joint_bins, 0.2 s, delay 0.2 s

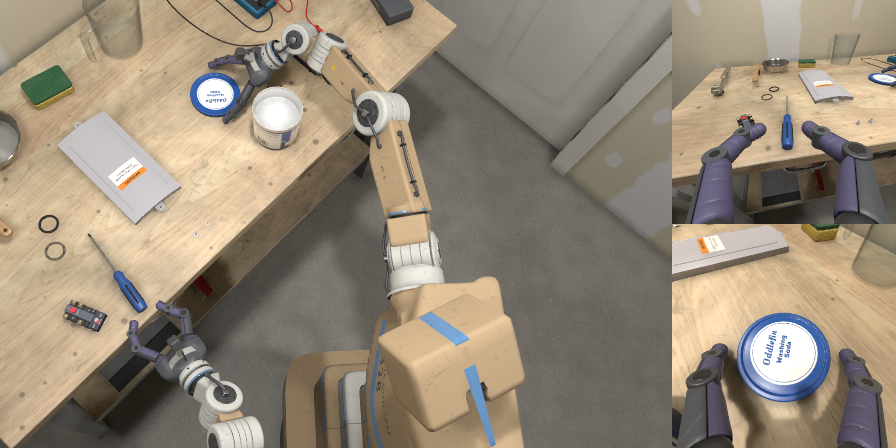R joints -19 109 -28 44 28 58 -150, 425 -734 918, 74 17 -65, 22 -97 0, 126, tips 0 -75 146, 0 74 146. L joints 115 -2 -104 77 -17 -15 -150, 555 -181 1015, 57 -76 -31, -80 -60 0, 41, tips 0 29 146, 0 -29 147. Torso joints 340. Camera 386 131 2311, -14 -35 -93, -99 6 13

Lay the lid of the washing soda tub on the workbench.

149 135 116 121 130 145 137 254 128 128 128 128 128 128 128 128 128 128 128 128 128 83 128 128 128 128 128 128 128
